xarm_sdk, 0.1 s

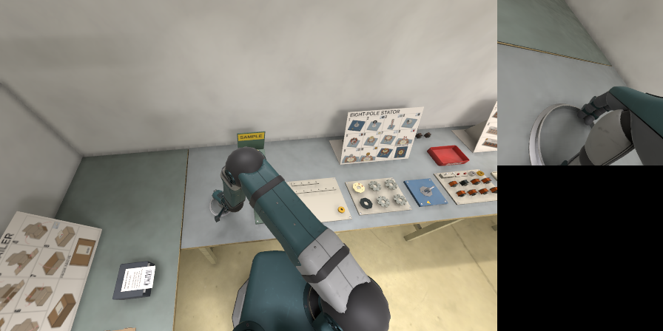R 384 428 816, 1 2 -100, 63 78 2, 74, tips 15 4 126, 21 94 126, 4 92 125. Base. Head 14 55. Camera 10 190 1758, 56 14 -82, 24 -97 0
arm.set_servo_cartesian([384.1, 428.1, 815.7, 179.0, -0.1, 141.0])
arm.set_gripper_position(653)
arm.move_thumb(15.0, 4.2, 125.8)
arm.move_index(20.9, 93.7, 126.0)
arm.move_middle(4.2, 92.2, 125.2)
base.move(0.0, 0.0, 0.0)
head.move(14.0, 55.0)

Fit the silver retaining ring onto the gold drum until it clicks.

arm.set_servo_cartesian([384.4, 423.3, 838.5, 178.7, -0.2, 141.1])
arm.set_gripper_position(850)
arm.move_thumb(15.1, -28.7, 115.6)
arm.move_index(20.9, 107.7, 123.0)
arm.move_middle(3.3, 115.2, 122.2)
